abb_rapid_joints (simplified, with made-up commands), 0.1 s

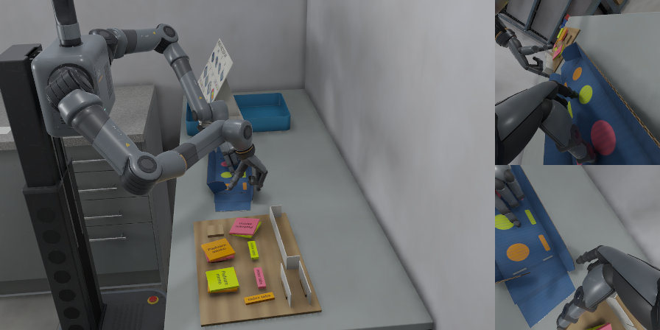R joints 36 38 -50 99 44 -78 32, 547 -112 69, -33 -13 -94, 86 36 -35, 71, tips 17 -13 122, 29 105 124, 6 44 75, -13 40 67. L joints 66 64 -107 106 73 -6 -30, 521 147 15, 31 1 -95, -7 100 -1, 71, tips 17 12 121, 29 -108 123, 6 -44 75, -13 -40 67. Torso joints 769. Base. Camera 454 -1511 909, 6 88 -47, 100 -9 -3
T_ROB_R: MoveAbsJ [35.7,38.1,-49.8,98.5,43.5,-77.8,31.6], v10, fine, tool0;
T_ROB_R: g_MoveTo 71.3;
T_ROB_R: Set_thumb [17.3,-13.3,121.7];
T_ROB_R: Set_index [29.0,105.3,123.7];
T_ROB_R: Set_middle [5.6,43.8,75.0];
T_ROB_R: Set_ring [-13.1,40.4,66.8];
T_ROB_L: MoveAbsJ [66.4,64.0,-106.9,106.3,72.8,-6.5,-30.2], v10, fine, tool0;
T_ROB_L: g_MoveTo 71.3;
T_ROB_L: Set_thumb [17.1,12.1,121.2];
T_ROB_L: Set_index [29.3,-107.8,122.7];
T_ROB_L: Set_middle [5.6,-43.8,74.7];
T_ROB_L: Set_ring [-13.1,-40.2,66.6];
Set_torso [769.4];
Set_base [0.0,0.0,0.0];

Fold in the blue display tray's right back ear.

T_ROB_R: MoveAbsJ [34.1,37.8,-50.8,98.3,41.8,-76.1,32.0], v150, fine, tool0;
T_ROB_R: Set_thumb [17.6,-12.9,122.2];
T_ROB_R: Set_index [29.1,105.4,124.0];
T_ROB_R: Set_middle [5.6,43.8,75.2];
T_ROB_R: Set_ring [-13.2,40.4,66.9];
T_ROB_L: MoveAbsJ [64.3,62.4,-106.0,103.6,71.4,-7.1,-28.9], v150, fine, tool0;
T_ROB_L: g_MoveTo 56.3;
T_ROB_L: Set_thumb [25.2,8.1,122.2];
T_ROB_L: Set_index [29.2,-104.7,123.7];
T_ROB_L: Set_middle [5.6,-43.7,74.5];
T_ROB_L: Set_ring [-13.0,-39.9,67.1];
Set_torso [768.4];
Set_base [0.2,0.0,0.0];
